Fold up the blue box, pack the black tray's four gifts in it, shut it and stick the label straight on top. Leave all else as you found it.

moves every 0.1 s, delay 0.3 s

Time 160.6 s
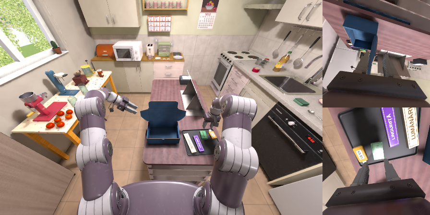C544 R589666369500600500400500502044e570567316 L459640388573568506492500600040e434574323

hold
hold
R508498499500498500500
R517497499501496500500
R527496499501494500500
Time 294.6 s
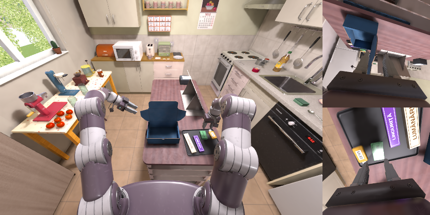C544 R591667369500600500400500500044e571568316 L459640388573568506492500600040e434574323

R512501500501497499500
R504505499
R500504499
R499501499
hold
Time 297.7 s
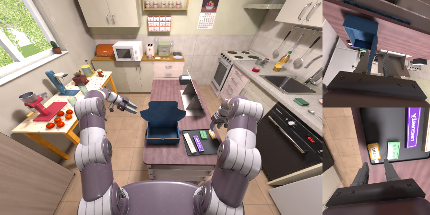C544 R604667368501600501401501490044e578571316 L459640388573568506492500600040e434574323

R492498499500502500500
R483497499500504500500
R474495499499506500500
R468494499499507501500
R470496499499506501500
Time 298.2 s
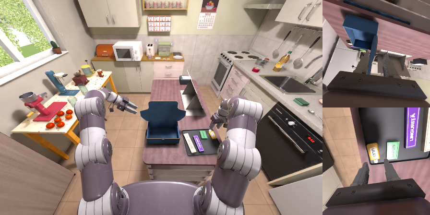C544 R603667369501600501400501490044e577571316 L459640388573568506492500600040e434574323

R477497499500505501500
R487501499
R496505499500501500500
R500505499
hold
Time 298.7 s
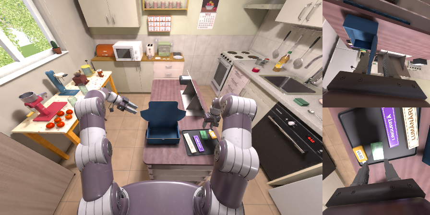C544 R589666369500600500400500501044e570567315 L459640388573568506492500600040e434574323

hold
hold
R508498499500498500500
R517497499500496500500
R527496499501494500500
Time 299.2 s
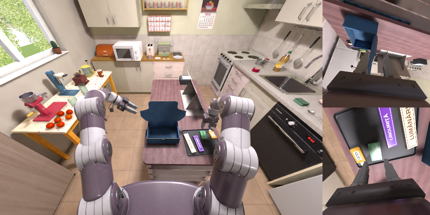C544 R588667369500600500400500502044e569568316 L459640388573568506492500600040e434574323

R532495499501493500500
R530495499501494499500
R523498498501495499500
R512502499
R503505499
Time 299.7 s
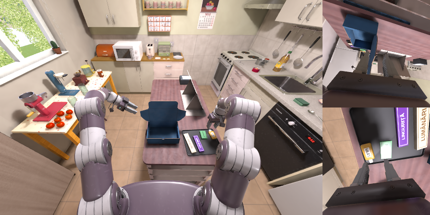C544 R599666369500600501400500493044e574569316 L459640388573568506492500600040e434574323

R500504499
hold
hold
hold
R492498499500502500500
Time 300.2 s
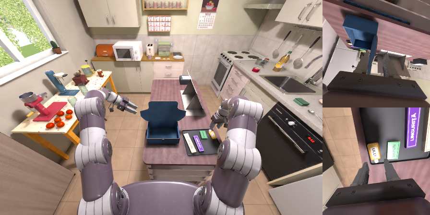C544 R604668369500600501401501489044e578571316 L459640388573568506492500600040e434574323

R483497499499504500500
R473496499499506500500
R468495499499507501500
R471495499499507501500
R478496499500506501500
R488501499
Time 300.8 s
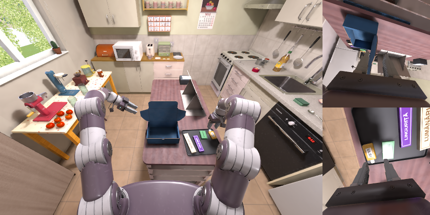C544 R598667369501600501400501495044e574569316 L459640388573568506492500600040e434574323

R496505499
R500505499
hold
hold
hold
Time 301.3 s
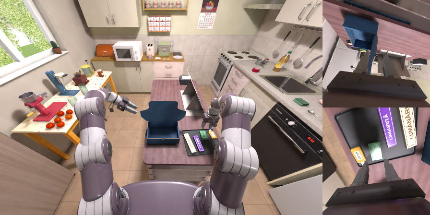C544 R588667369500600500400500503044e569568316 L459640388573568506492500600040e434574324

R508498499500498500500
R517497499500496499500
R526496498501494499500
R530495498501492500500
R528495499501493500500
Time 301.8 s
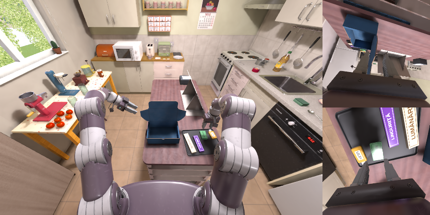C544 R591667369500600500400500501044e570568316 L459640388573568506492500600040e434574323

R522497499501494499500
R512502499
R504505499
R500504499
hold
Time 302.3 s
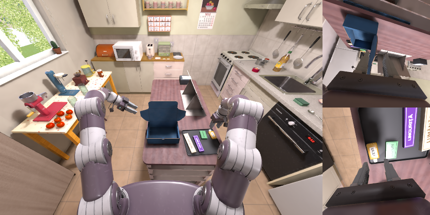C544 R604666369500600501401500489044e577570315 L459640388573568506492500600040e434574323

hold
hold
R492498499500502500500
R483497499499504500500
R473496499499506500500
R468495499499508501500
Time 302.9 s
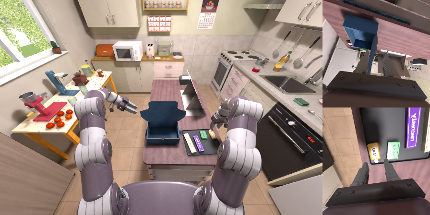C544 R604667369501600501401501489044e578571316 L459640388573568506492500600040e434574323

R471495499499507501500
R478497499500505501500
R488502499500503501500
R496505499
R500504499
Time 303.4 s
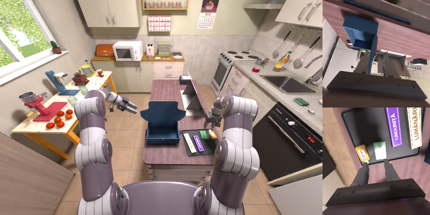C544 R591666369501600500400501500044e571568316 L459640388573568506492500600040e434574323

hold
hold
hold
R508499498500498500500
R517498498501496499500
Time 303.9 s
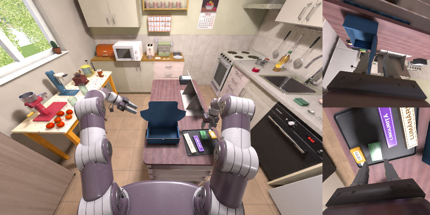C544 R588667369500600500400500503044e569568316 L459640388573568506492500600040e434574323

R526496499501494499500
R531495499501492500500
R529496499501492500500
R522497498501494499500
R512502498
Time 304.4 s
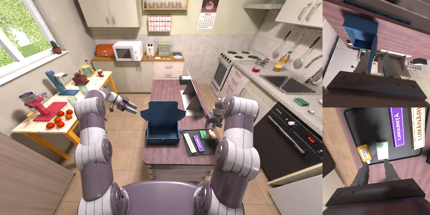C544 R596666369500600500400500496044e573569316 L459640388573568506492500600040e434574323

R504505499
R500504500
hold
hold
hold
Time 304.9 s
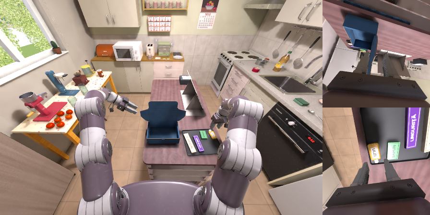C544 R604667368501600501401501489044e578571315 L459640388573568506492500600040e434574323

R492498498500502500500
R483497499499504500500
R473495500499506500500
R468495500499508501500
R471495499499508501500
R477497499500506501500
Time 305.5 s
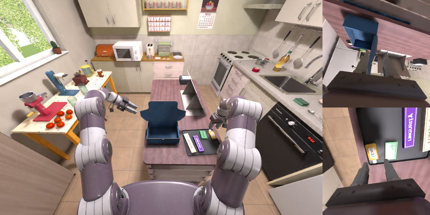C544 R601667369501600501400501491044e576570316 L459640388573568506492500600040e434574324

R487502499
R496505499
R500504499
hold
R500499499500500500500
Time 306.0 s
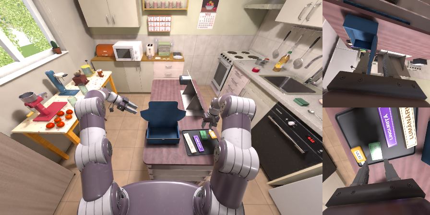C544 R588666369500600500400500503044e569567316 L459640388573568506492500600040e434574324

hold
R502499499
R509498499500498500500
R517497499500496500500
R525496498501494500500
R531496498501493499500
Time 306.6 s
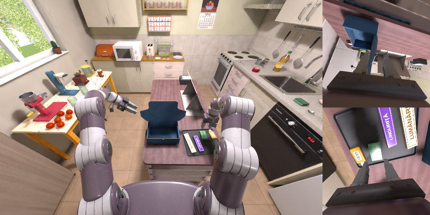C544 R588667369500600500400500503044e570568316 L459640388573568506492500600040e434574323

R529496498501493499500
R522497499501494499500
R512501499
R504505499
R500504499
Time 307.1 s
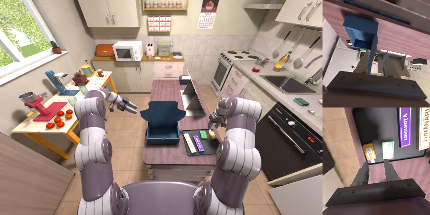C544 R601666369500600501400500492044e576570315 L459640388573568506492500600040e434574323

hold
hold
R492498499500502500500
R483497499500504500500
R473496499499506500500e487491503 Le501502501
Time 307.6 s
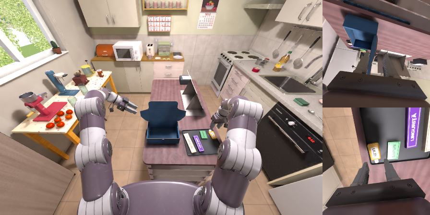C544 R604667369501600501401501489044e578571315 L459640388573568506492500600040e434574323

R468495499499507501500
R471496499499507501500
R477497499499506501500
R487501498
R496505498
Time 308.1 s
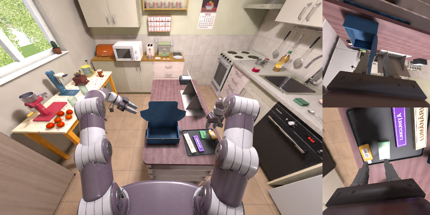C544 R594666369501600500400501497044e572568316 L459640388573568506492500600040e434574323

R500505499
hold
hold
hold
R508498499501498500500
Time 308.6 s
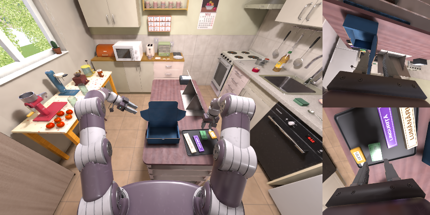C544 R588667369500600499400500503044e570567317 L459640388573568506492500600040e434574323

R517497499501496500500
R526496499501494499500
R531495499501493499500
R529495499501493499500
R522497499501494499500
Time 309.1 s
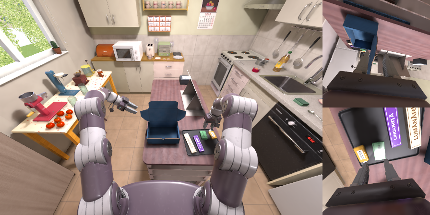C544 R593667369500600500400500499044e572568316 L459640388573568506492500600040e434574323

R512501499
R504505499
R500504499500500500500
R499501499
hold
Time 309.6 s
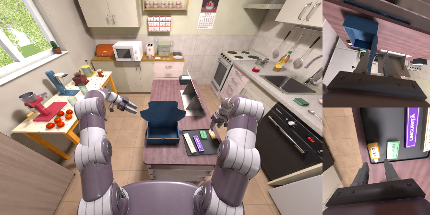C544 R604666369501600502401501489044e577570316 L459640388573568506492500600040e434574323

hold
R492498499500502500500
R482497499500504500500
R473496499499506500500
R468495499499508501500
R470495499499507501500
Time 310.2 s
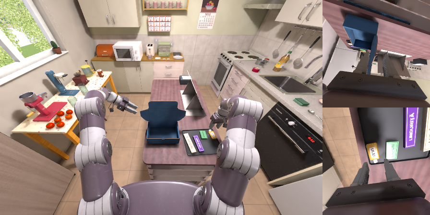C544 R602667369501600501400501491044e577570316 L459640388573568506492500600040e434574323

R477497499499505501500
R488502499
R496506499500501500500
hold
R500501499
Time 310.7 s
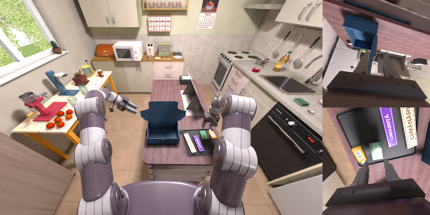C544 R588666369500600500400500502044e570567316 L459640388573568506492500600040e434574323

hold
hold
R508498499500498500500
R518497499501496500500
R527496498501494500500
R532495498501493500500
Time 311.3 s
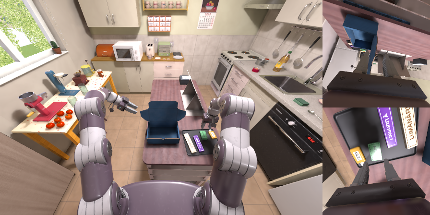C544 R588667369500600500400500502044e569567317 L459640388573568506492500600040e434574323

R530495499501493499500
R523497499501494499500
R512502499
R504505499
R500504499
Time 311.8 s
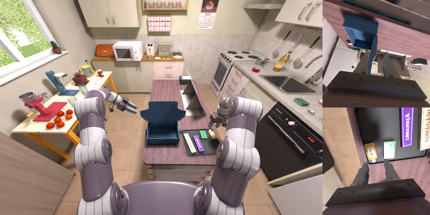C544 R602666369500600501400500491044e576569316 L459640388573568506492500600040e434574323

hold
hold
hold
R492498499500502500500
R482497499500504500500
R473496499499506500500
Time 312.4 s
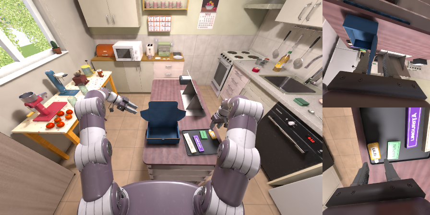C544 R604667369501600501401501489044e578571316 L459640388573568506492500600040e434574323

R468495499499507501500
R470496499499507501500
R477497499499506501500
R488501499
R496505499
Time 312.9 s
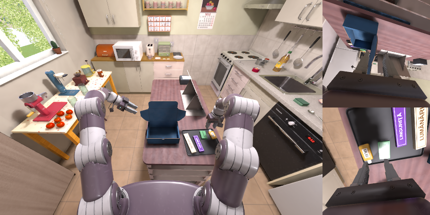C544 R594666369501600500400501497044e572568316 L459640388573568506492500600040e434574323

R500505499
hold
hold
hold
R508498498501498500500
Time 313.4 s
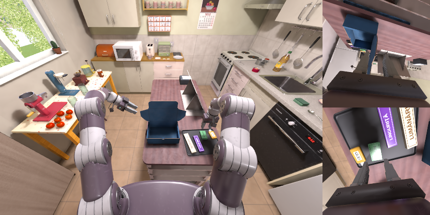C544 R588667369500600499400500503044e569568317 L459640388573568506492500600040e434574323

R517497499501496499500
R526495499501494499500
R531495499501493500500
R529495498501493500500
R523497498501494499500
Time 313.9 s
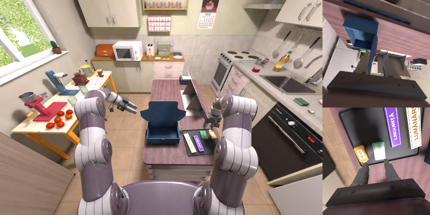C544 R593667369500600500400500498044e571568316 L459640388573568506492500600040e434574323

R512502499
R503505499
R500504499
hold
hold
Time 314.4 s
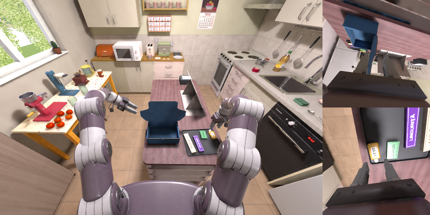C544 R604667369500600502401501489044e577570316 L459640388573568506492500600040e434574324

hold
R491498499500502500500
R482497499499504500500
R474496499499506500500
R469495499499507501500
R471495499499507501500
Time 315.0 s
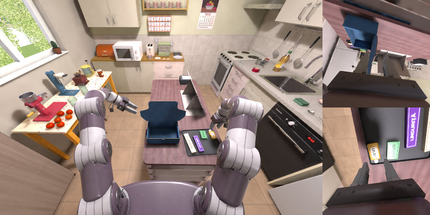C544 R603667369501600501400501490044e577570316 L459640388573568506492500600040e434574323

R477496499500506501500
R487502499
R496506499
hold
R501501499
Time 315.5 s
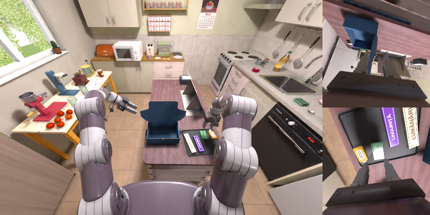C544 R589666369500600500400500502044e570567316 L459640388573568506492500600040e434574323

hold
hold
R508498499500498500500
R517497499500496499500
R526496499501494499500
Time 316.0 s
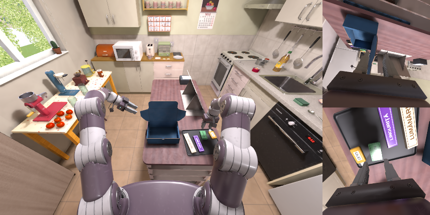C544 R588668369500600500400500503044e570567316 L459640388573568506492500600040e434574323

R531495499501493500500
R529495499501493500500
R523497499501494499500
R512502499
R503505499
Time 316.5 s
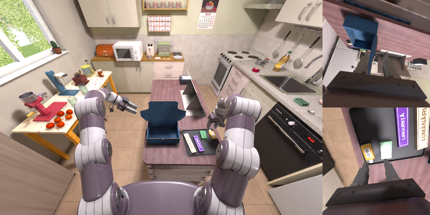C544 R600666369500600501400500493044e575569316 L459640388573568506492500600040e434574323

R500504499
hold
hold
hold
R492498499500502500500
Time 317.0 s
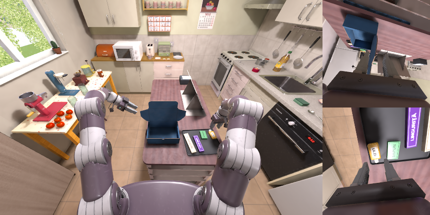C544 R604667369501600501401501489044e578571316 L459640388573568506492500600040e434574323

R482497499500504500500
R473495499499506500500
R469494499499507501500
R471495499499507501500
R477497499499506501500
R487502498
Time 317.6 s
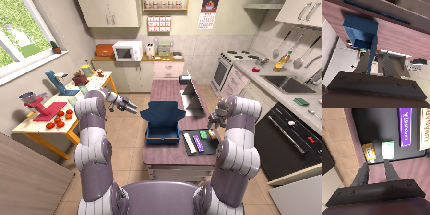C544 R598667369501600501400501495044e574569316 L459640388573568506492500600040e434574323

R496506499
R500505499
hold
hold
hold
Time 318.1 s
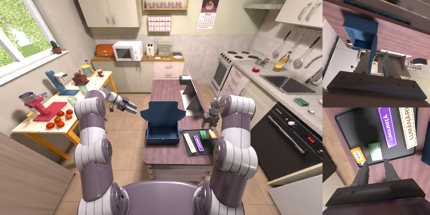C544 R588667369500600499400500503044e570567316 L459640388573568506492500600040e434574323

R508498499501498500500
R517497499501496500500
R526496499501494499500
R531495499501492499500
R529496499501493499500
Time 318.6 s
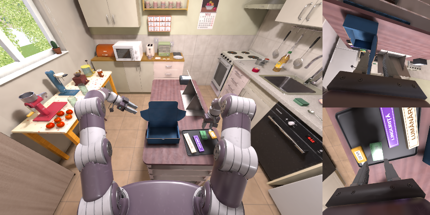C544 R590667369500600500400500501044e570568316 L459640388573568506492500600040e434574323

R522497498501495499500
R512501499
R503505499500499500500
R500504499
hold
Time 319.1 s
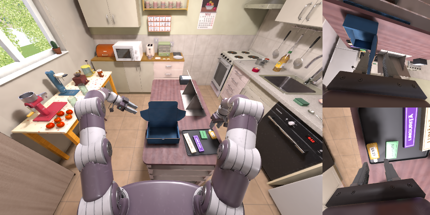C544 R604666368501600502401501490044e577569315 L459640388573568506492500600040e434574323

hold
hold
R492498499500502500500
R482497499500504500500
R473496499499506500500
R469495499499507501500
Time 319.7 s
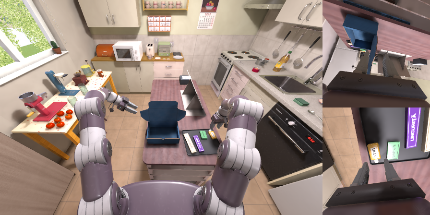C544 R604667369500600501401501489044e578571316 L459640388573568506492500600040e434574323

R471496499499507501500
R477497499499506501500
R488501499
R496505499
R500505499
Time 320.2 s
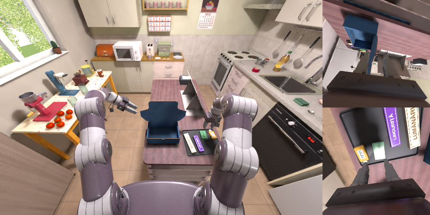C544 R590666369500600500400500501044e571567316 L459640388573568506492500600040e434574323

hold
hold
hold
R508498499501498499500
R517497499501496499500
R526496499501494500500
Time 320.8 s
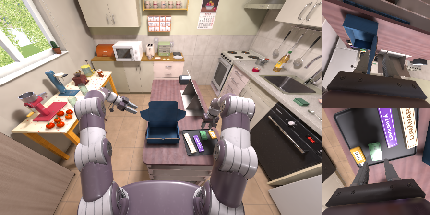C544 R588667369500600500400500502044e570568316 L459640388573568506492500600040e434574323

R531495499501493500500
R529496499501493499500
R522497498500494499500
R512501499
R503505499
